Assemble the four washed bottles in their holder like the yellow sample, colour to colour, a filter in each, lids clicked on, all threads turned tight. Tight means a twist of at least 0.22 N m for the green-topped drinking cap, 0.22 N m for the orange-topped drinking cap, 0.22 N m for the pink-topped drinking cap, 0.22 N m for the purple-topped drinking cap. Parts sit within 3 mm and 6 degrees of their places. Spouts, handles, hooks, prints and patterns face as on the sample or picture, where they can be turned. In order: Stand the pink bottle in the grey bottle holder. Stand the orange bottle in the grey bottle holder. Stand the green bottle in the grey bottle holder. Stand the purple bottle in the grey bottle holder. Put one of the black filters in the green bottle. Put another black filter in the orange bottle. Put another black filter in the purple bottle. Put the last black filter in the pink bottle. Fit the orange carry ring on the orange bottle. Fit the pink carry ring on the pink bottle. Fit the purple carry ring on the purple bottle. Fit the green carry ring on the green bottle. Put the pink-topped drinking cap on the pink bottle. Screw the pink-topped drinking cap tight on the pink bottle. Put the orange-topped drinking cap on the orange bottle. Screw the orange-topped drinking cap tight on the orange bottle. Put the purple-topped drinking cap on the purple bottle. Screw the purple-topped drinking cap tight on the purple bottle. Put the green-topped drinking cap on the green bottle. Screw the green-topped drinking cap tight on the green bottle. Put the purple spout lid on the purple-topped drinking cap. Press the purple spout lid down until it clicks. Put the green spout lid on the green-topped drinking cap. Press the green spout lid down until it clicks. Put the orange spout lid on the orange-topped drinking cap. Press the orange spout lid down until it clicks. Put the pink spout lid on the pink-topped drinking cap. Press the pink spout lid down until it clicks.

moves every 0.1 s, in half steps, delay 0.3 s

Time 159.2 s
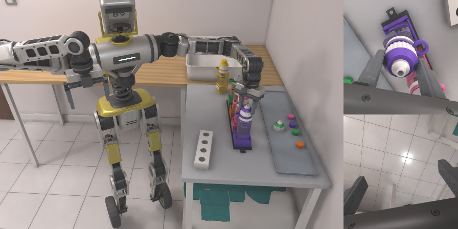C535 R427636459500600500591500541110e357595469 L577680507500600500443500582049e567636578

L501502502502606499500e501490502
L500502500502608499500
L500500500502608499500
L501500502502598499500
L501500502500582500500
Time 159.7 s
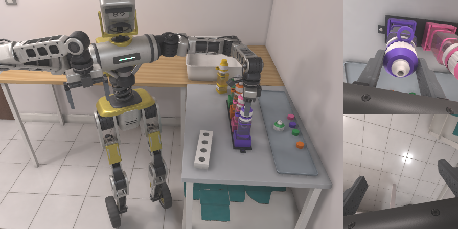C535 R427636459500600500591500541110e357595469 L577680507500600499539501592049e567634578

L501500502500556500500
L500500500502526499500
hold
hold
hold
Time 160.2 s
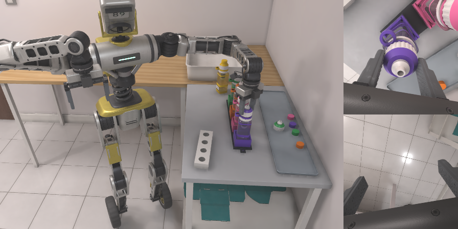C535 R427636459500600500591500541110e357595469 L577680507500600499586500551049e567634578

L501500502500500500513
hold
L500500500
L499500498502500499500
L499500498502484499500
L500500500500458500500
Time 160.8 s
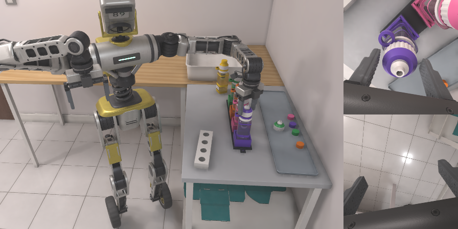C535 R427636459500600500591500541110e357595469 L577680507500600499586501551062e567634579

L500500500500430500500
L500500500500408500500
L500500500500398500500
L500500500500396500500
L500500500500396500500
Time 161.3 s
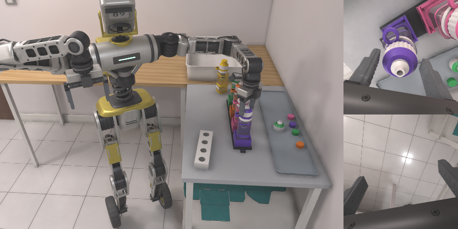C535 R427636459500600500591500541110e357595469 L577680507500600500560500580062e567635578

L500500500500394500500
L500500500500394500500
L500500500500394500500
L500500500500394500500
L500500500500394500500
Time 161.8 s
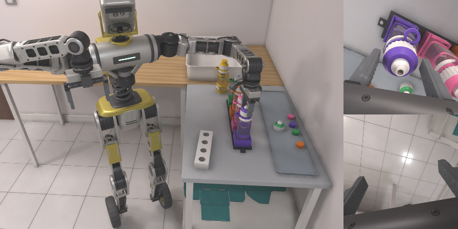C535 R427636459500600500591500541110e357595469 L577680507500600500466500594062e567635578

L500500500500394500500
L500500500499396498500
L500500500499404498500e501492502
L500500500500418500500
L500500500500442500500
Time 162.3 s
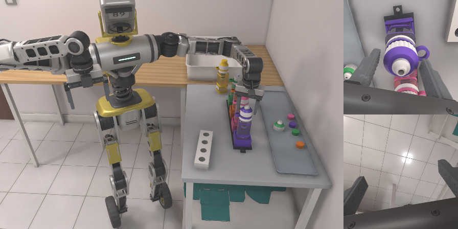C535 R427636459500600500591500541110e357595469 L577680507500600500403500523062e567636578

L500500500500474500500
L500500500
hold
L500500500500500500479
hold
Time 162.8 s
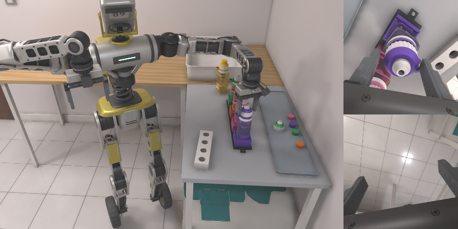C535 R427636459500600500591500541110e357595469 L577680507500600500405500470062e567635578

hold
hold
L500500500500514500500
L500500500500540500500
L500500500500566500500
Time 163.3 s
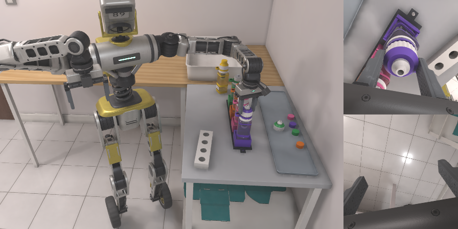C535 R427636459500600500591500541110e357595469 L577680507500600500405500470049e567635578

L500500500500586500500
L500500500501596502500
L500500500501598502500
L498500501500598500500
L498500501500600500500
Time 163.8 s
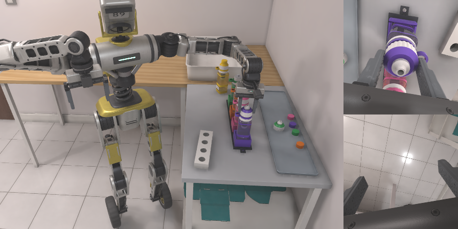C535 R427636459500600500591500541110e357595469 L577680507500600500406500533049e567635578

L500500500503600501500
L500500500503598501500
L499500503502598499500
L499500503502600499500
L501500502503600501500
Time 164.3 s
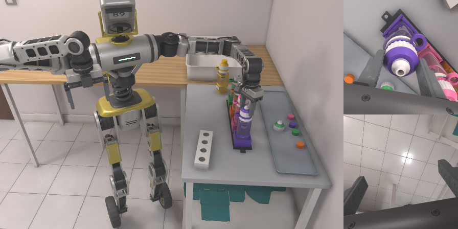C535 R427636459500600500591500541110e357595469 L577680507500600500470500595049e567635578

L501500502503598501500
L501500502502590499500
L499500503502578499500
L501500502502562499500
L501500502502550499500
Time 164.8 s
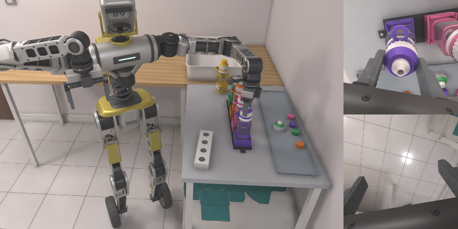C535 R427636459500600500591500541110e357595469 L577680507500600499557501582049e567635578

L501500502502534499500
L501500502502518499500
hold
hold
L500500500501496497500
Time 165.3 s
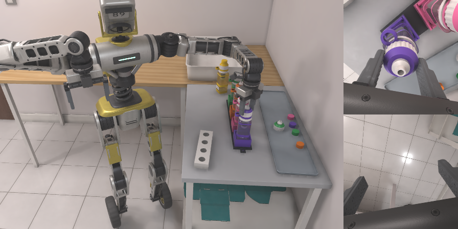C535 R427636459500600500591500541110e357595469 L577680507499600500583501556050e567636578

L500500500501486497500e501490502
L501500502501486497500
L501500502500494500515
hold
hold
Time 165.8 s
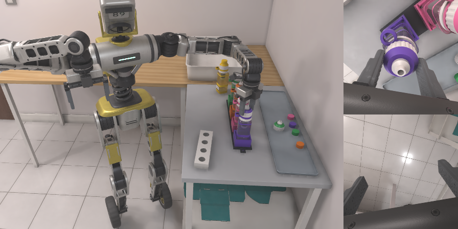C535 R427636459500600500591500541110e357595469 L577680507500600500579500561049e567634578

hold
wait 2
L499474498
L500446500
L505434502500498500500
L515440508500494500500
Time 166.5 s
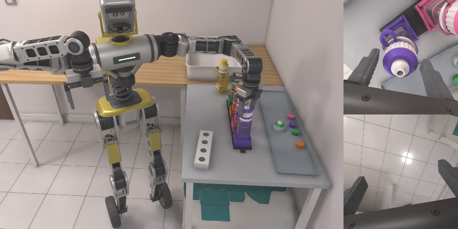C535 R427636459500600500591500541110e357595469 L577680507500600500579500562064e567634578

L541464521500484500500
L566492533500476500500
L579518540500470500500
L584536542500468500500
L584548542502470499500
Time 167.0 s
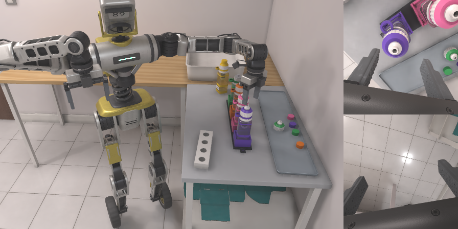C535 R427636459500600500591500541110e357595469 L583666510500600500573500568064e568631579

L581554541502470499500
L578560538499472498500
L573566537499474498500
L567572535499474498500
L564576532500476500500
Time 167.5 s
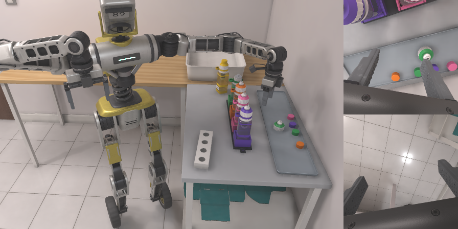C535 R427636459500600500591500541110e357595469 L605678522499600500551500586064e567633582

L558580528500480500500
L549580523501482497500
L536568516501486497500
L525552510499490498500
L513528505
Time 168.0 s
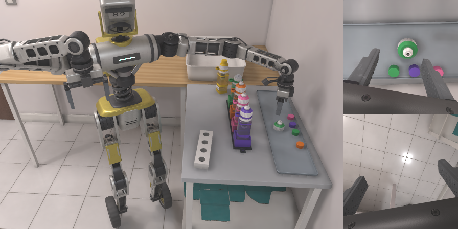C535 R427636459500600500591500541110e357595469 L623698531499600500530500595064e567639575

hold
hold
hold
L499530498
L499558498
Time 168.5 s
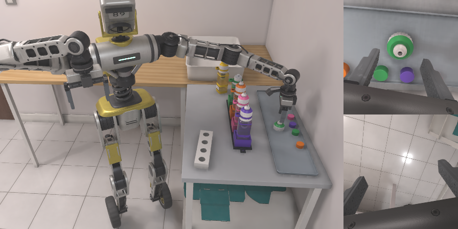C535 R427636459500600500591500541110e357595469 L628707533500600500525500597064e567642571

L499564498
L502550499
L500528500
hold
hold
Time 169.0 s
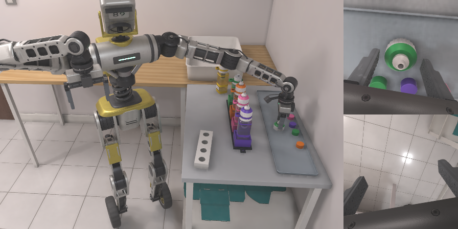C535 R427636459500600500591500541110e357595469 L628719533500600500525500597064e565647565

L499498498500500500477
L499500498
hold
hold
hold
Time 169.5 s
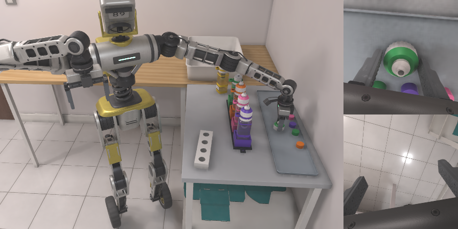C535 R427636459500600500591500541110e357595469 L627721533500600500525500597050e565647565

hold
L501470502500496500490
L497442504500488500500
L486432518500464500500
L478438528500438500500
L473446533499424503500
L472452533499422503500
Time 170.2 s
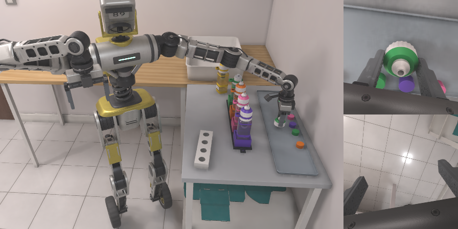C535 R427636459500600500591500541110e357595469 L626711534501600500512500599049e567642573

L472456533500422500500
L472458533500422500500
L472460533498420501500
L472462533501420502500
L472464533501422502500
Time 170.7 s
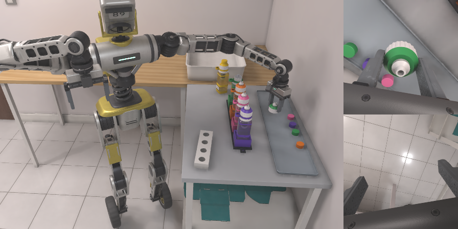C535 R427636459500600500591500541110e357595469 L619697543501600500443500582049e565633591

L472466533500422500500
L472468533500420500500
L472468533500420500500
L473468533500422500500e480478536
L473470533498422501500
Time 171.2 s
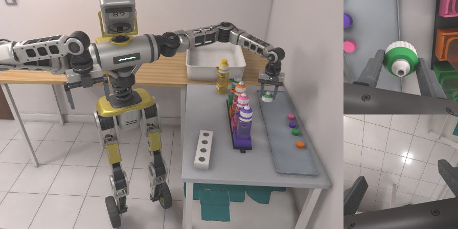C535 R427636459500600500591500541110e357595469 L611687552500600500402500521049e560623604

L473472533498422501500
L472472533501422502500
L472474533501422502500
L472474533500422500500
L472476533500422500500
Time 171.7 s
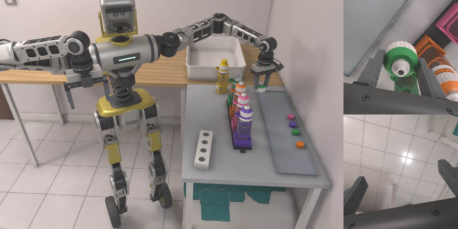C535 R427636459500600500591500541110e357595469 L603679561500600500414500450049e554616614

L473478533500422500500e471480527
L473480533500422500500e469482528
L472482533500422500500
L472484533500420500500
L472484533501420502500
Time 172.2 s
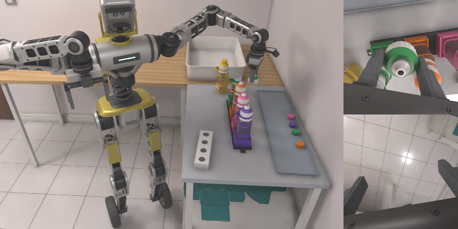C535 R427636459500600500591500541110e357595469 L595673571500600500470500405049e545609622

L472488533501422502500
L473492533500422500500e463480520
L473494533500424500500
L474496530500428500500
L479500525500440500500
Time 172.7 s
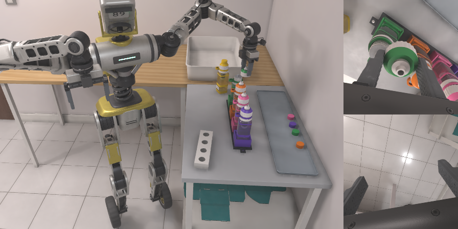C535 R427636459500600500591500541110e357595469 L588669580500600500543500410049e535601627

L483504519500454500500
L492502511500476500500
hold
L500500500
L500500500500500500500
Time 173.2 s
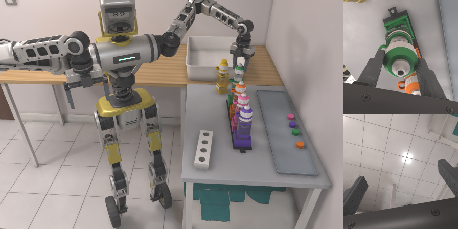C535 R427636459500600500591500541110e357595469 L582669586500600500580500440049e528597630

L500504500
L500520500
L497538499
L497544499
L500540500e512516501
L500524500
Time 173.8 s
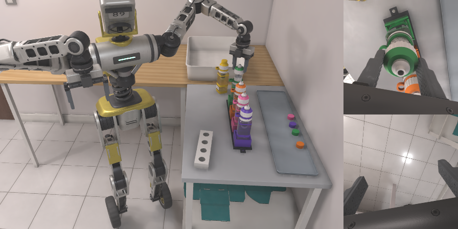C535 R427636459500600500591500541110e357595469 L582672586500600500581500441049e529597629

L500508500
hold
hold
L500502500500528500500
L500502500500558500500
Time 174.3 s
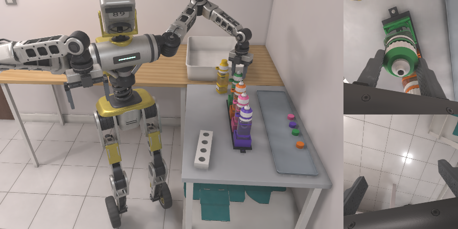C535 R427636459500600500591500541110e357595469 L582679586500600500580500441049e530599629

L500502500500580500500
L500502500500594500500e500522509
L500502500500602500500
L502502499500604500500
L502502499500602500500
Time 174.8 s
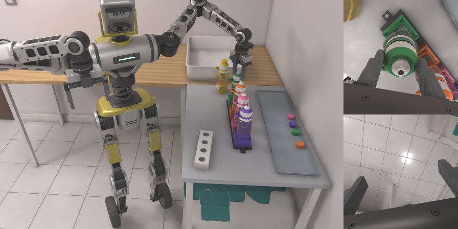C535 R427636459500600500591500541110e357595469 L582679586500600500537500407049e530602631

L500502500500602500500e501518506
L500502500500602500500
L500502500500604500500
L500502500500604500500e500516504
L500502500500602500500
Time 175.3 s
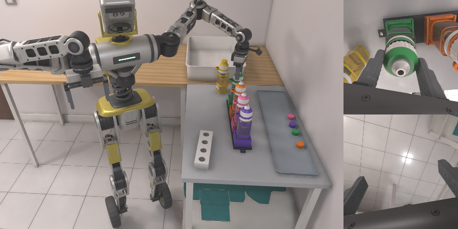C535 R427636459500600500591500541110e357595469 L582679586500600500444500417049e530606632

L500502500500602500500
L500502500500602500500e502514504
L499502498500604500500
L500502500500604500500
L500502500500602500500e503514501
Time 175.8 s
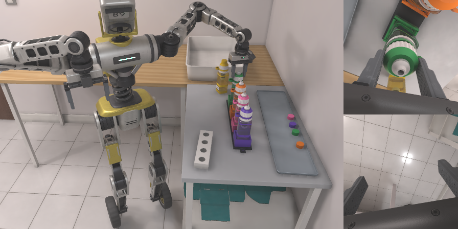C535 R427636459500600500591500541110e357595469 L582679586500600500400500499049e530610634

L500502500500602500500
L500502500500604500500
L500502500500604500500e501512502
L500502500500602500500
L500502500500600500500
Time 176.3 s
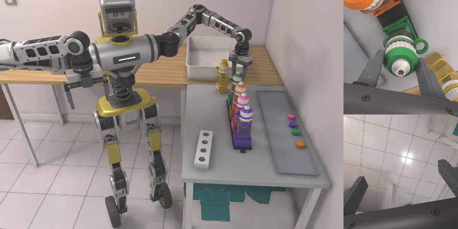C535 R427636459500600500591500541110e357595469 L582680586500600500443500582049e530613634

L500502500500588500500e501510502
L500502500500570500500
L500502500500540500500
hold
hold
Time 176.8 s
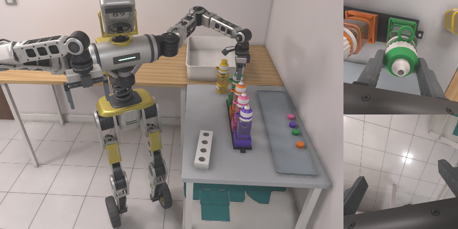C535 R427636459500600500591500541110e357595469 L582680586500600500524500597049e530615635

L500502500500500500513
hold
hold
hold
L500498500500494500500
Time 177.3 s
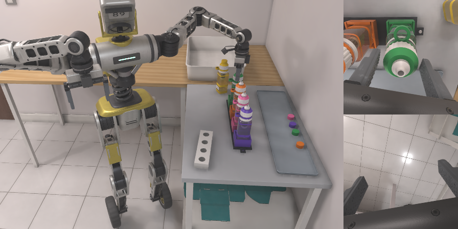C535 R427636459500600500591500541110e357595469 L582680586500600500530500595062e530615635

L500500500500472500500
L500500500500446500500
L500500500500424500500e500498500
L500500500500410500500
L500500500500404500500
L500500500500402500500e499492498
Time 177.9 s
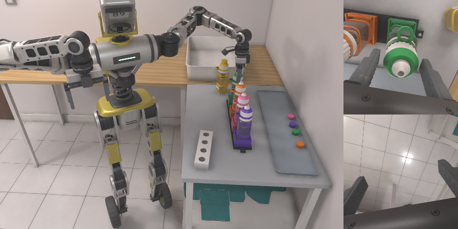C535 R427636459500600500591500541110e357595469 L582680586500600500502500600062e530614635

L502500499500402500500
L502500499500402500500
L500500500500402500500e501492497
L500500500500402500500
L500500500500402500500
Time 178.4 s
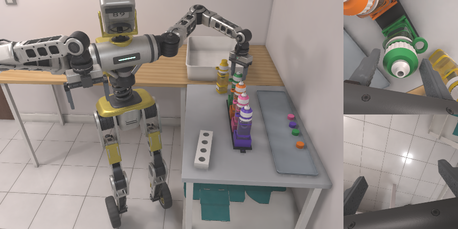C535 R427636459500600500591500541110e357595469 L582680585500600500422500563062e530611634

L500500500502402499500e499492498
L500500500500402500500
L500500500500402500500
L501498502500402500500e497488499
L500500500500402500500
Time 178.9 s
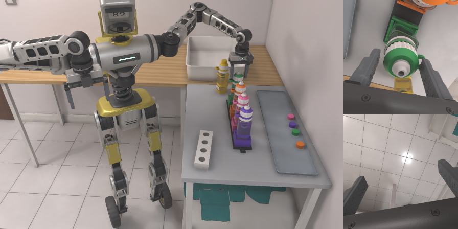C535 R427636459500600500591500541110e357595469 L582680585500600500403500476062e530609633

L500500500500400500500
L500500500502402499500e500488496
L500500500502402499500
L500500500500404500500
L500500500500416500500
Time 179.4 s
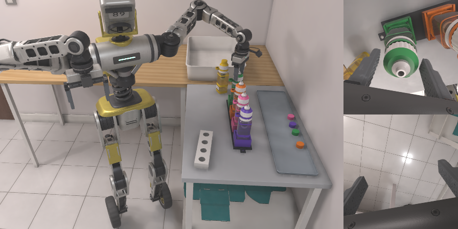C535 R427636459500600500591500541110e357595469 L582680586500600500462500408062e530606632

L500500500500434500500e499494498
L500500500500462500500
hold
hold
L500500500500500500479
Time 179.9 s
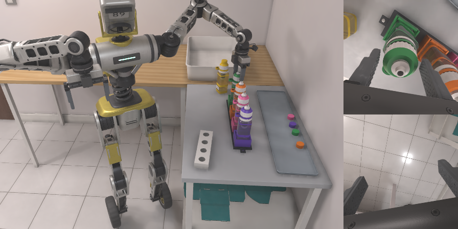C535 R427636459500600500591500541110e357595469 L582680586500600500535500406062e530603631

hold
hold
hold
L500500500500506500500
L500500500500530500500
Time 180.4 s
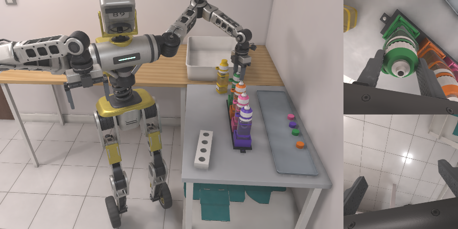C535 R427636459500600500591500541110e357595469 L582680586500600500538500407049e530603631

L500500500500556500500
L500500500500580500500
L500500500500598500500e501518506
L500500500500604500500
L500500500500604500500
